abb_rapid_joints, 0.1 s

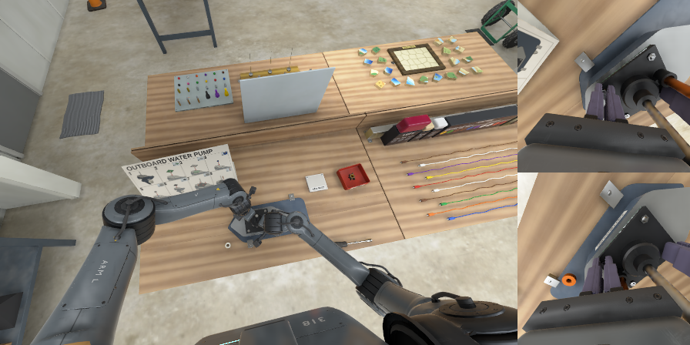R joints -6 14 -35 96 -41 -77 119, 282 -71 80, 4 4 -100, 66 75 5, 9. L joints 60 9 -114 75 -54 -19 -76, 361 20 79, -3 -4 -100, -78 -62 5, 9. Torso joints 659. Base. Head -12 69. Camera 215 -11 966, 36 -7 -93, -20 -98 0
T_ROB_R: MoveAbsJ [-5.9,14.5,-35.4,96.3,-41.0,-76.7,119.5], vmax, fine, tool0;
T_ROB_R: g_MoveTo 9.2;
T_ROB_L: MoveAbsJ [60.0,8.5,-113.7,75.3,-53.8,-19.3,-75.5], vmax, fine, tool0;
T_ROB_L: g_MoveTo 9.3;
Set_torso [658.6];
Set_base [0.0,0.0,0.0];
Set_head [-11.6,68.8];

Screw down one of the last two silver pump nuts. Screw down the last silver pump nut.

T_ROB_R: MoveAbsJ [-9.1,12.9,-33.7,97.7,-31.2,-77.9,129.2], vmax, fine, tool0;
T_ROB_R: g_MoveTo 6.3;
T_ROB_L: MoveAbsJ [63.5,6.9,-119.4,76.6,-50.9,-16.1,-93.4], vmax, fine, tool0;
T_ROB_L: g_MoveTo 6.4;
Set_base [-0.1,0.2,0.0];
